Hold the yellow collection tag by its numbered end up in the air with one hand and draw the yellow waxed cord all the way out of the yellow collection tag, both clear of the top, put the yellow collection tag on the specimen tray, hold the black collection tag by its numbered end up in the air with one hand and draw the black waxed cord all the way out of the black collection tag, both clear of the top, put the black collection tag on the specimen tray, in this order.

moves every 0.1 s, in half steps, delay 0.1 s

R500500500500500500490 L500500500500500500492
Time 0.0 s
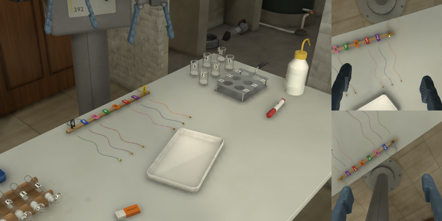C532 R430614545500600500407500463124e349566534 L489630568500600500593500537124e558579613

R503504503500502500500 L502502501501498503500
R510510508500506500480 L505508504504494506485
R524522517500514500500 L510516508510486514500
R536536525500522500474 L514524513514480522477
R547546535500530500500 L519530517517474529500
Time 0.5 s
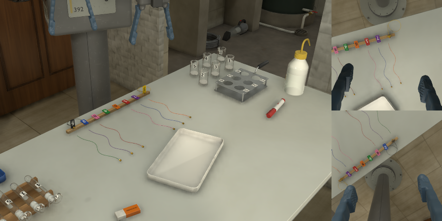C532 R431615546500600500406500466104e350566533 L489631569497600503592502540109e559581614

R552552539500534500490 L521532518521472532493
R555556542500534500500 L523534519521470532500
R557556543501534498491 L523534519521470532492
R557558543501536498500 L523534519521470532500
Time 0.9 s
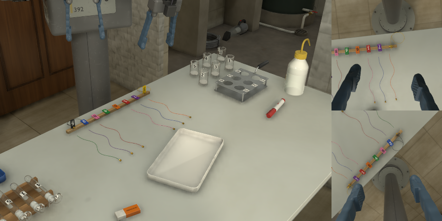C532 R440623552499600500401499484084e361571530 L493636572478597512583512555094e565591621

R557556543501536498490 L521534518522470533492
R557556543500536500500 L522534516522470535500
R557556543501534498490 L522534516522470535493
R557556543501534498500e575550496 L524534517521470532500
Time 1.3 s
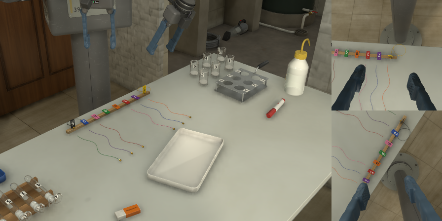C532 R449633559500600500400500505066e373577528 L496642575457589518569519570078e569601631

R555558542501536498490e574554500 L524532517521470532492
R558556541500536500500e575552503 L524532517521470532500
R557556543500536500490 L524532517522470533492
R557556543501536498500 L522532516522470533500
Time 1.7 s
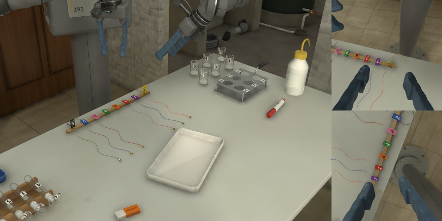C532 R459643566500600500403500526046e386586527 L501647577438576519551521584063e572608642

R555558542501536498491 L522532516521470532493
R557558543501534498500 L522532516521470532500
R557556543498534499493 L525532515521470532492
R556556540498534499500 L525532515520468534500
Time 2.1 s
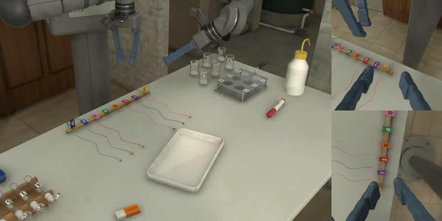C532 R468651573500600500410499544027e398594530 L504652580423562516534518592048e573614652

R554558540501534498500 L525532515520468534495
R549560536501530498500 L525530513521470532500
R539566528501524498500e539560522 L525530513521472532500
R525562519499516497500 L521526512518474527500
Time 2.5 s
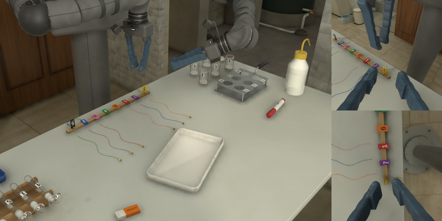C532 R477661580499600500421499561020e409601534 L508658582410544507513511598035e573617661

R513552511 L516522510514480522500
R505536504 L509512505510488514500
R502520501500502500500 L506506502
hold
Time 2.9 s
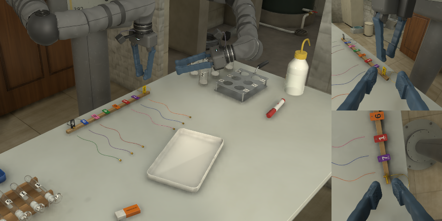C532 R481672583500600500426500568020e412609536 L511662584404528498498501600035e572619665

L500500500500498500500
L500500500
hold
hold
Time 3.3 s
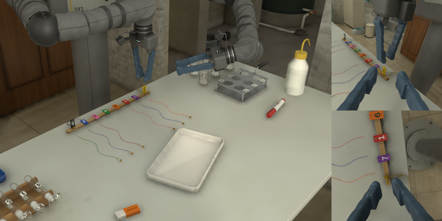C532 R481672583500600500427500568020e412609536 L512662584404527497497500600035e572619666

R500508500
R500518500
R500534500500498500500
R499546502
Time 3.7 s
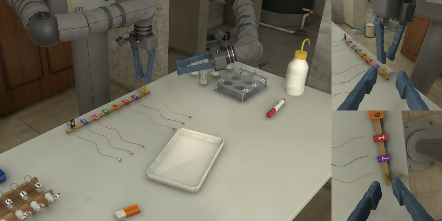C532 R481674583500600500427500568020e412610536 L512662584404528497496500600035e572619666

R499548502
R500542500
R500530500
R498520499
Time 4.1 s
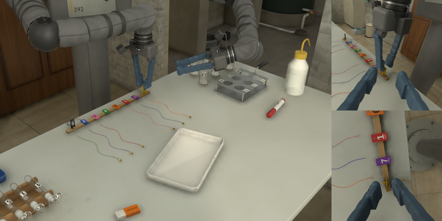C532 R481680583500600500426500567020e412614537 L512662584404528497496500600035e572619666

hold
hold
hold
R500500500500500500480
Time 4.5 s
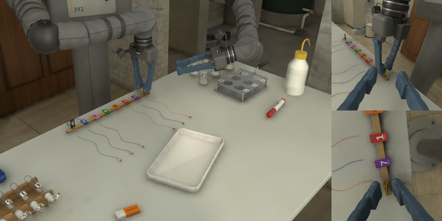C532 R481684583500600500426500567020e412616537 L512662584404528497497500600035e572619666

hold
hold
hold
hold
hold
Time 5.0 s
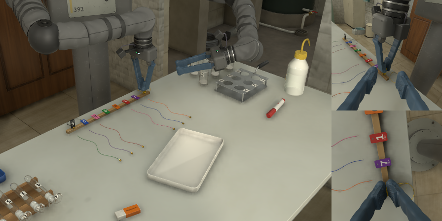C532 R481684583500600500426500567001e412616537 L512662584404528497497500600035e572619666

hold
hold
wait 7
R502498501500498500500
R502494501500494500500
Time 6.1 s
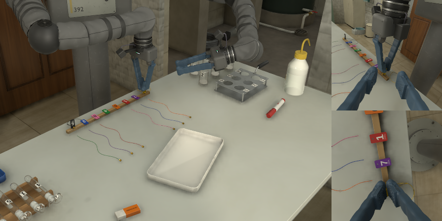C532 R481684583500600500426500567000e412616537 L512662584404528497497500600035e572619666

R500488500501490498500
R500482500499484497500
R498476499499476497500e498484495
R500470500498470495500
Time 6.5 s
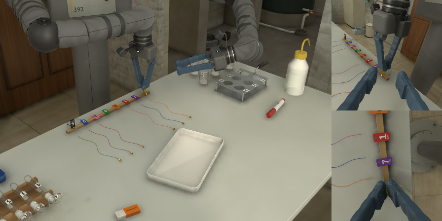C532 R481681583501600500422501562000e412614536 L512662584404528497497500600035e572619666

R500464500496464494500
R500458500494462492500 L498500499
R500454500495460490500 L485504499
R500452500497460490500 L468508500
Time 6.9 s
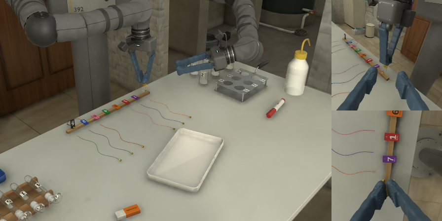C532 R481675583505600498411506545000e411609535 L512662584404528497496500600035e572619666

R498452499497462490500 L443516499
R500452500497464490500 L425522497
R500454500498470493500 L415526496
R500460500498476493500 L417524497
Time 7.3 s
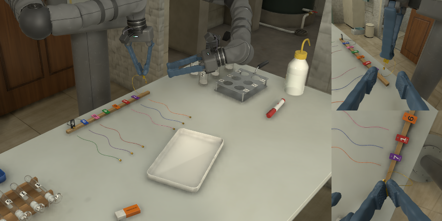C532 R481667583512599497404512524000e408603533 L502665584404528497497500600035e572621665

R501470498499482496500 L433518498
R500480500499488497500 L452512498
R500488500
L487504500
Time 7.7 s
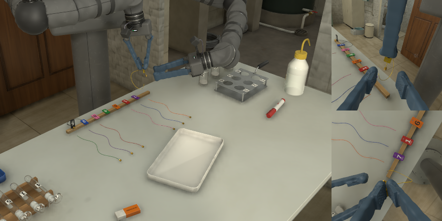C532 R481662583514599498402515514000e406599532 L491668584404527497497500600035e571624663

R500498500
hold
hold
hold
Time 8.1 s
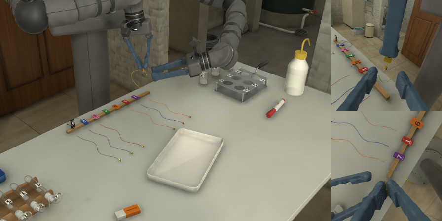C532 R481662583514599498402515513000e406598532 L490668584404528497497500600035e571625663

hold
hold
hold
hold
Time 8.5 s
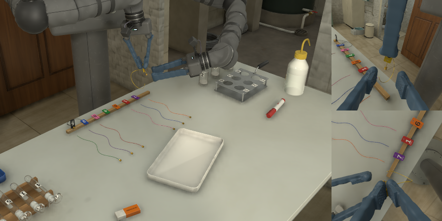C532 R481662583514599498402515513000e406598532 L490668584404528497497500600035e571625663

hold
hold
hold
hold
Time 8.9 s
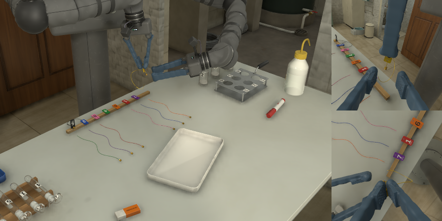C532 R481662583514599498402515513000e406598532 L490668584404528497497500600035e571625663

hold
hold
L492502497
L484506497
L472510495
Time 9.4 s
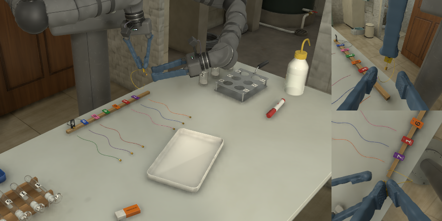C532 R481662583514599498402515513000e406598532 L490668584404528497496500600035e571625663

L466510495
L470508496
L478506497
L488504498
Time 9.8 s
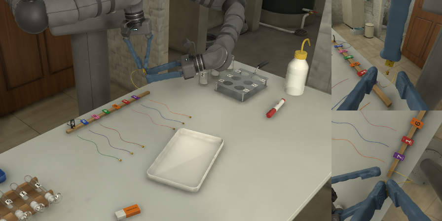C532 R481662583514599498402515513000e406598532 L485670583404528497497500600035e570627661

hold
hold
L498500499
L498500499500500500465
hold
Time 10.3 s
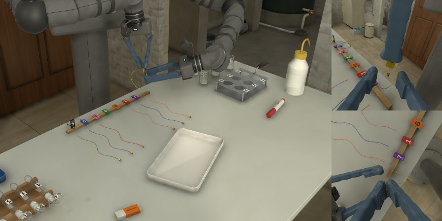C532 R481662583514599498402515513000e406598532 L483671582404528497497500600035e570628661

hold
hold
hold
hold
hold
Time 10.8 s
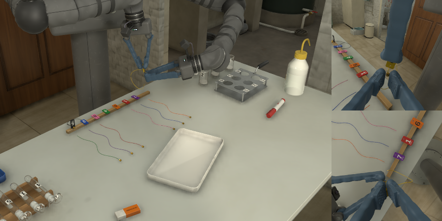C532 R481662583514599498402515513000e406598532 L483671582404528497497500600004e570628661

hold
hold
hold
hold
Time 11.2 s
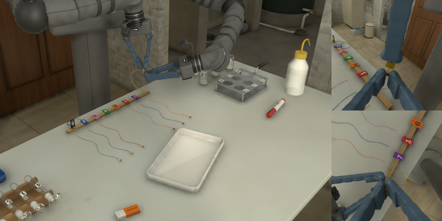C532 R481662583514599498402515513000e406598532 L483671582404528497497500600004e570628661

hold
hold
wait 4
R500496500501498498500 L506494502
R500490500500498494500e491506497 L512486502e505484504
